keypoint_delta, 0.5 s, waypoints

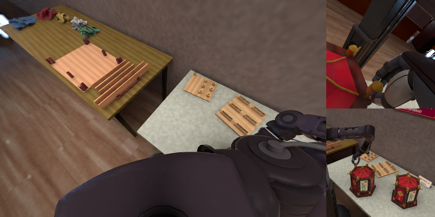R 314 482 38, -5 99 -14, -87 -11 -48, 14, tips 13 24 104, 20 50 105, 5 50 105, -9 36 47, -18 35 43. Base. Camera 728, 0 88 47, 100 0 0

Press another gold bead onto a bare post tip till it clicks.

R501513504485497489508499501t503525491i497487495m499486494r500500500l500500500 B500500500
